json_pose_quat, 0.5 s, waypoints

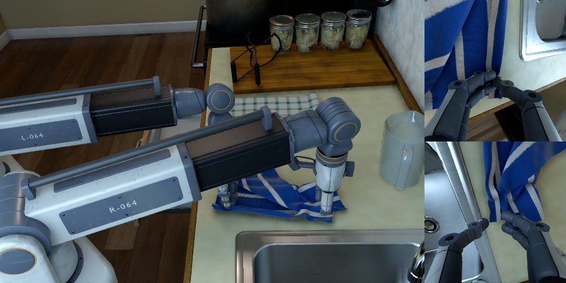R 583 -410 974, 10 8 -99, 80 59 13, 20, tips 0 -19 145, 12 18 147, -12 18 146. L 462 -229 939, -27 -33 -91, -73 -54 41, 0, tips 0 4 143, 12 -7 146, -12 -5 145. Camera -27 -782 1693, 50 61 -61, 73 -67 -7
{"right": {"position": [0.583, -0.410, 0.974], "rotation": [0.026, 0.451, 0.890, 0.058], "gripper": 0.020, "thumb": [0.000, -0.019, 0.145], "index": [0.012, 0.018, 0.147], "middle": [-0.012, 0.018, 0.146]}, "left": {"position": [0.462, -0.229, 0.939], "rotation": [0.210, 0.877, -0.430, -0.049], "gripper": 0.000, "thumb": [0.000, 0.004, 0.143], "index": [0.012, -0.007, 0.146], "middle": [-0.012, -0.005, 0.145]}}

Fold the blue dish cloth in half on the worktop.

{"right": {"position": [0.579, -0.408, 0.941], "rotation": [0.031, 0.450, 0.890, 0.069], "gripper": 0.011, "thumb": [0.000, -0.013, 0.143], "index": [0.012, 0.012, 0.145], "middle": [-0.012, 0.013, 0.145]}, "left": {"thumb": [0.000, -0.004, 0.139], "index": [0.012, 0.002, 0.142], "middle": [-0.012, 0.000, 0.143]}}
